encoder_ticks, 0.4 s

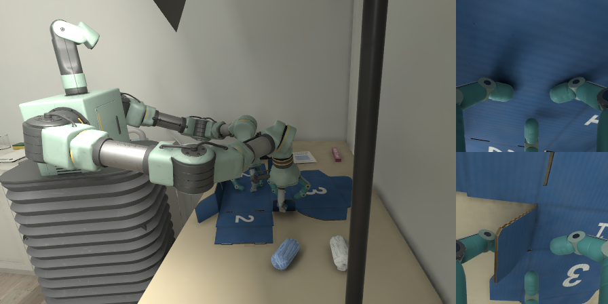R joints 77 18 -78 64 109 -93 7, 632 -74 822, 11 23 -97, 41 87 26, 47, tips 0 -32 132, 27 16 132, -27 15 132. L joints 61 25 -63 89 -146 112 60, 528 89 786, 1 -22 -98, 76 64 -14, 47, tips 0 31 131, 28 -15 133, -26 -16 132. Torso joints 296. Base. Camera 478 -876 1273, -2 95 -32, 100 -1 -9
2927,2254,1161,2775,3288,987,2127,47,0,-32,132,27,16,132,-27,15,132,2747,2337,1335,3061,390,3322,2726,47,0,31,131,28,-15,133,-26,-16,132,296,0,0,2048

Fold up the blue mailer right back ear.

2959,2074,1133,2569,3297,938,2132,46,0,-30,132,27,16,132,-27,15,132,2718,2331,1341,3024,405,3291,2696,62,0,45,141,38,-12,138,-27,-15,132,295,0,0,2048
